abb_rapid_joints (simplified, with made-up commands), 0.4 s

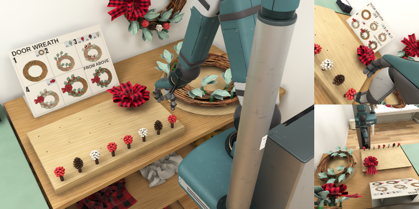R joints 2 17 143 -18 -10, 462 -5 143, 1 -10 -99, 99 10 0, 52, tips 15 13 124, 24 80 125, 7 80 125. Torso joints 717. Base. Camera -330 551 940, 64 -42 -64, -57 -82 -3
MoveAbsJ [2.1,17.5,143.5,-18.4,-9.9], v10, fine, tool0;
g_MoveTo 52.2;
Set_thumb [15.1,13.1,124.2];
Set_index [23.5,80.4,125.4];
Set_middle [6.6,80.3,125.4];
Set_torso [716.6];
Set_base [0.0,0.0,0.0];

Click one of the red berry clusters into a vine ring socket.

MoveAbsJ [1.9,17.5,143.6,-18.5,-9.8], v40, fine, tool0;
g_MoveTo 52.5;
Set_thumb [15.2,12.9,124.9];
Set_index [23.6,80.6,125.9];
Set_middle [6.6,80.4,125.5];
Set_base [0.3,0.0,-1.8];
